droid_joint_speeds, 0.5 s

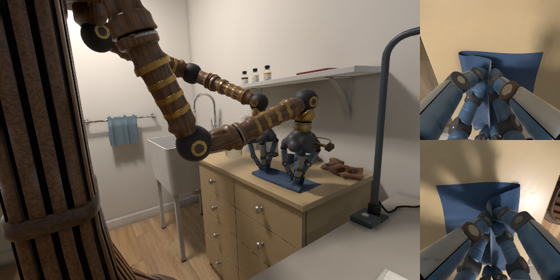R joints -13 18 24 93 -1 -111 -144, 655 -272 191, 0 11 -99, -69 72 8, 0, tips 0 -6 182, 14 3 183, 2 12 181, -12 1 185. L joints 10 74 -111 78 79 -61 -64, 658 -98 191, 0 -10 -99, 72 69 -7, 4, tips 0 9 183, 13 -3 182, 3 -14 180, -9 -1 183. Torso joints 464. Base. Camera 0 -781 494, 48 86 -18, 86 -50 -7

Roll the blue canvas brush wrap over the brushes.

[0.00, 0.00, 0.00, 0.00, 0.00, 0.00, 0.00, 1.00, 0.000, 0.000, 0.000, 0.000, 0.000, 0.000, 0.000, 0.000, 0.000, 0.000, 0.000, 0.000, 0.00, 0.00, 0.00, 0.00, 0.00, 0.00, 0.00, 1.00, 0.000, 0.000, 0.000, 0.000, 0.000, 0.000, 0.000, 0.000, 0.000, 0.000, 0.000, 0.000, 0.000, 0.000, 0.000, 0.000]
